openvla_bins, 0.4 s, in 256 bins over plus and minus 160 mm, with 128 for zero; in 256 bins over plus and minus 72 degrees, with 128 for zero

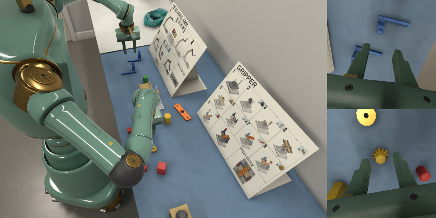R -66 101 971, -1 64 77, -95 23 -21, 38. L -171 -297 1185, -1 63 78, -97 17 -15, 38. Base. Camera 847, 0 -64 -77

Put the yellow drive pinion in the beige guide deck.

128 129 130 128 128 128 88 128 128 128 128 128 128 88 128 128 128
